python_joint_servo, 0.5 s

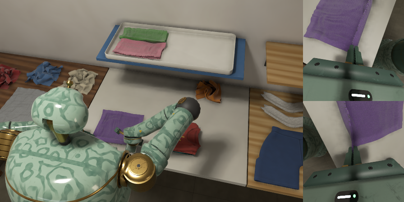R joints 103 24 -134 128 -158 65 17, 382 -95 33, 33 15 -93, 94 -5 33, 3. L joints 39 60 -67 127 59 -51 -4, 383 138 33, 32 -55 -77, -95 -19 -26, 2. Torso joints 317. Base. Camera -325 -414 1217, 64 19 -74, 24 -97 -4
right.servo_j([1.798, 0.426, -2.331, 2.226, -2.755, 1.143, 0.304])
right.gripper.move(0.003)
left.servo_j([0.681, 1.044, -1.178, 2.224, 1.025, -0.882, -0.069])
left.gripper.move(0.002)
torso.move(0.317)
base.move(0.000, 0.000, 0.000)

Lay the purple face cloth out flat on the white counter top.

right.servo_j([1.806, 0.417, -2.322, 2.206, -2.626, 1.103, 0.249])
right.gripper.move(0.015)
left.servo_j([0.745, 1.013, -1.212, 2.234, 1.129, -1.049, -0.020])
left.gripper.move(0.018)
